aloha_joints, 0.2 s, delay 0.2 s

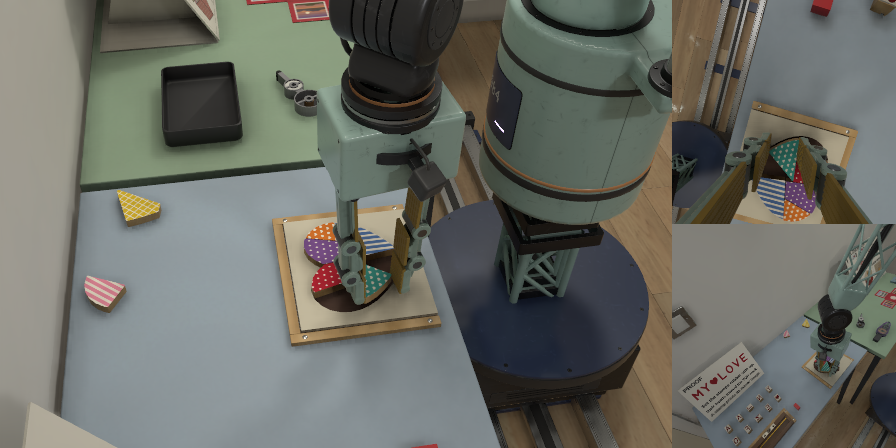R joints -46 32 127 0 20 -51, 438 429 845, 0 0 -100, 99 14 0, 40. Torso joints 57. Base. Camera 586 990 1511, -12 -69 -71, -99 17 1
[-0.811, 0.567, 2.221, -0.002, 0.355, -0.897, 0.23, 0.057, 0.000, 0.000, 0.000]

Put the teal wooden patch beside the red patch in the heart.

[-0.812, 0.579, 2.222, -0.004, 0.341, -0.895, 0.19, 0.057, 0.000, 0.000, 0.000]
